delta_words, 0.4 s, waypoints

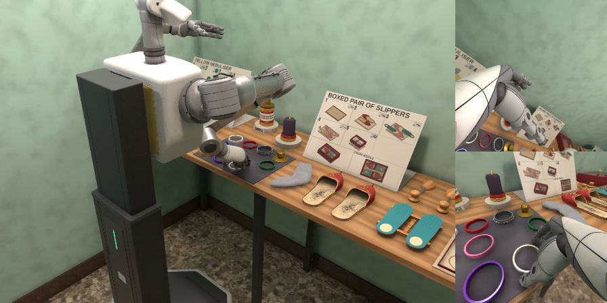R 29 832 1441, 0 84 54, 100 2 -3, 52, tips 11 4 134, 16 98 136, 7 47 80, -11 44 71. L -61 343 1677, 86 16 -48, -47 -13 -87, 104, tips 9 10 133, 25 -112 135, 6 -113 135, -11 -113 131. Base. Camera 857, 0 47 88, 100 1 0

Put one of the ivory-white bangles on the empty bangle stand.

R down 5 tipaway 0 close 1t500500500m500500499r500500499 L right 0 tipaway 0t500500500 B500500500
